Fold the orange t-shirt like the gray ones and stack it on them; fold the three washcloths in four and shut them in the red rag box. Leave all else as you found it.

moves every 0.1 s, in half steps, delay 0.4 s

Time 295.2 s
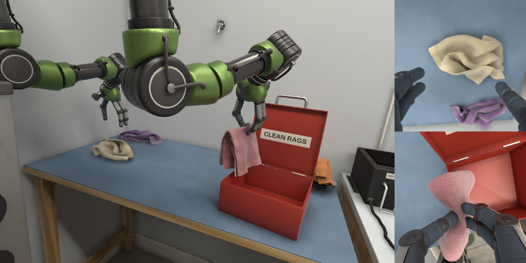C514 R543545422505599513575504434002t500490645i512509646m488510646e484513356 L418562494506599512417498556100t500559645i512442647m488442647e382512405

R508502489
R520510481498498501500
R529530477496496502500
R530550479495492503500
R519570484492490502500
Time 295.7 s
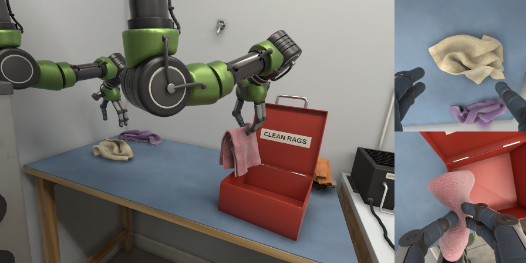C514 R543545422505599513575504434002t500490645i512509646m488510646e484513356 L418562494506599512417498556100t500559645i512442647m488442647e382512405

R506582495490488503500
R486584507488486503500
R470578517488484503500
R461566521488484503500
R461554521490486503500
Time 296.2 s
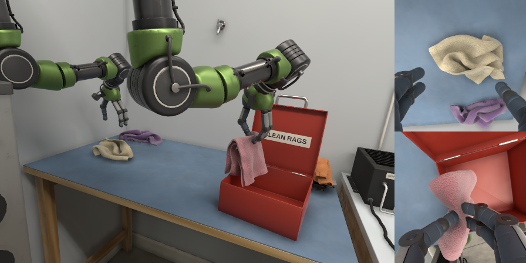C514 R548553419503599509578503437002t500490645i512509646m488510646e487512358 L418562494506599512417498556100t500559645i512442647m488442647e382512405

R486548507492490502500
R516548488495492503500
R544554472500494504500
R561560461502496508500
R568568456504498509500
